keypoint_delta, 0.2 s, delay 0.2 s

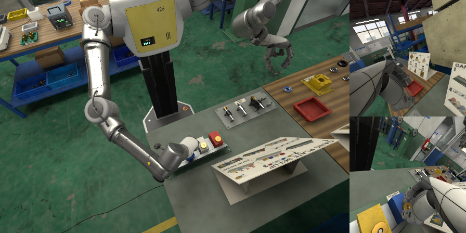R -4 777 305, -1 100 1, 61 0 79, 17, tips 16 33 133, 27 63 134, 6 70 135, -12 46 60. L 388 519 564, 26 93 -28, -97 25 -7, 33, tips 15 -26 134, 26 -75 135, 7 -75 135, -11 -43 71. Base. Camera 880, -7 84 54, 100 9 0

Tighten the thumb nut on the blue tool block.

R501500499510500514491500489t499531487i497492497m499480491r500500500 L502501499495501500504499500t500500500i500500500r500500500 B500500500
